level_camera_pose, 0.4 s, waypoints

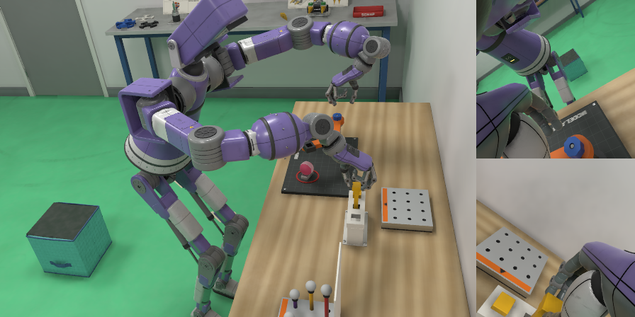R 242 804 1029, 0 100 0, 97 0 -25, 18, tips 15 29 124, 24 63 126, 6 63 125, -10 42 58. L 284 764 1461, 0 100 0, 99 0 -13, 44, tips 15 -17 124, 24 -77 125, 6 -77 125, -10 -40 66. Base. Camera 970, -6 55 83, 99 12 0
R561701507500600500597500475018t500500500i500500500m500500500r500500500 L571691615500600500599500487044t500500500i500500500m500500500r500500500 B500500500

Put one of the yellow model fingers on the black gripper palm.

R558684514500600500598500481004t502522492i498486495m500490496r500501498 L571691615501600500599500487044i499500500
